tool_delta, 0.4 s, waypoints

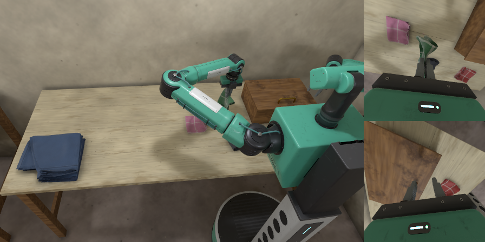R 797 929 1105, -8 99 7, 62 11 -78, 42. L 286 906 1034, 0 100 0, 99 0 16, 4. Base. Camera 1169, 3 74 67, 100 -3 0

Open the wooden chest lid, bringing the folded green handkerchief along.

R464467505496502524500 L500500500500500500498 B500500500
